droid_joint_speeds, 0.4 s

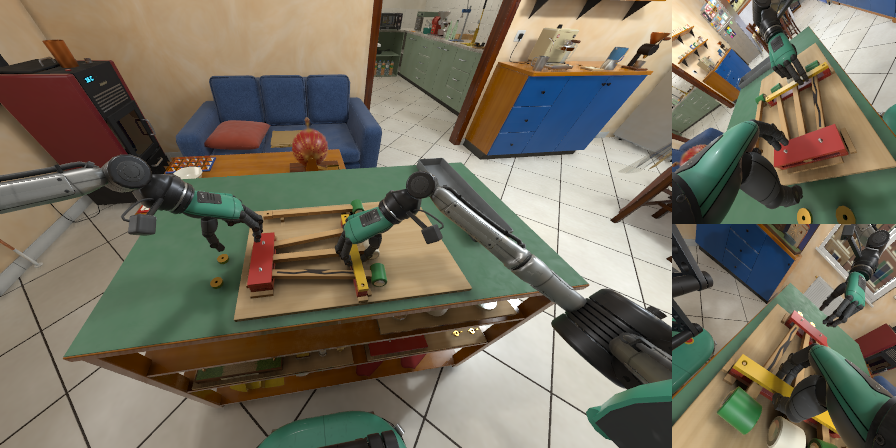R joints 43 42 -37 103 85 -80 -52, 453 -114 53, 0 5 -100, -1 100 5, 18, tips 15 31 124, 24 64 125, 6 64 125, -10 43 56, -22 42 51. L joints 106 58 -110 102 118 -45 -44, 502 151 99, 1 -3 -100, -29 96 -3, 62, tips 15 -8 124, 24 -85 125, 7 -85 125, -10 -41 66, -21 -39 60. Torso joints 231. Base. Head -8 37. Camera 146 -12 484, 70 -11 -71, -14 -99 2

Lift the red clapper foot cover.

[0.00, 0.00, 0.00, 0.00, 0.00, 0.00, 0.00, 0.97, 0.000, 0.000, 0.000, 0.000, 0.000, 0.000, 0.000, 0.000, 0.000, 0.000, 0.000, 0.000, 0.000, 0.000, 0.000, -0.21, -0.31, 0.12, -0.22, 0.19, -0.23, -0.57, 0.35, 0.000, 0.000, 0.000, 0.000, 0.000, 0.000, 0.000, 0.000, 0.000, 0.000, 0.000, 0.000, 0.000, 0.000, 0.000, 0.001, 0.000, 0.000, 0.000, 0.00, 0.00]
